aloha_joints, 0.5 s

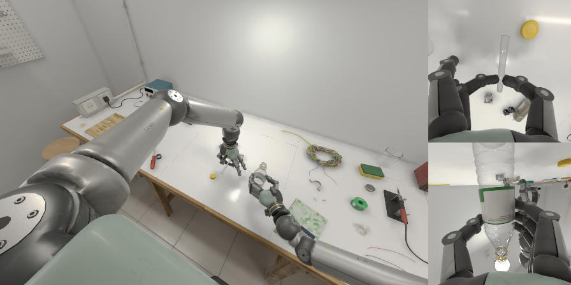R joints 55 25 -116 88 42 -22 -28, 591 70 116, 74 63 -22, -65 76 0, 49, tips 0 -35 144, 23 32 146, 0 31 146, -23 30 146. L joints 86 22 -124 59 -56 13 42, 636 246 58, 1 0 -100, 1 100 0, 4, tips 0 14 129, 23 -78 145, 0 -8 131, -23 -85 142. Torso joints 819. Camera 127 40 768, 61 35 -71, 49 -87 0
[1.495, 0.387, -2.157, 1.037, -0.982, 0.226, 0.731, 0.03, 0.000, 0.014, 0.129, 0.023, -0.078, 0.145, 0.000, -0.008, 0.131, -0.023, -0.085, 0.142, 0.959, 0.430, -2.031, 1.534, 0.725, -0.390, -0.484, 0.39, 0.000, -0.035, 0.144, 0.023, 0.032, 0.146, 0.000, 0.031, 0.146, -0.023, 0.030, 0.146, 0.819]

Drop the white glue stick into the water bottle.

[1.576, 0.759, -2.069, 1.421, -0.723, 0.240, 0.434, 0.00, 0.000, 0.008, 0.126, 0.023, -0.077, 0.145, 0.000, 0.001, 0.126, -0.023, -0.086, 0.142, 0.956, 0.430, -2.033, 1.529, 0.723, -0.390, -0.485, 0.27, 0.000, -0.003, 0.134, 0.023, 0.014, 0.142, 0.000, 0.013, 0.141, -0.023, 0.015, 0.142, 0.818]
